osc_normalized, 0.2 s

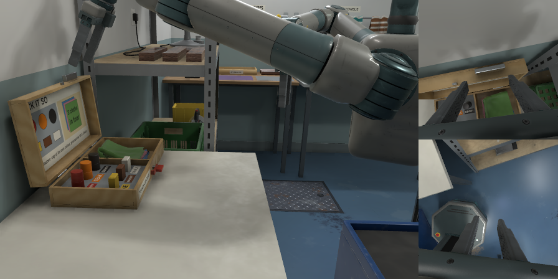R 395 -246 158, 0 0 -100, 0 -100 0, 40. L 869 246 322, 40 17 -90, 39 -92 0, 88. Base. Camera 47 1009 426, 44 -84 -31, -88 -47 1

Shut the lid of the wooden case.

[0.000, -0.002, -0.001, 0.000, 0.000, 0.000, 0.37, 0.010, -0.001, 0.004, 0.001, -0.005, 0.013, -0.42, 0.000, 0.000, 0.000]
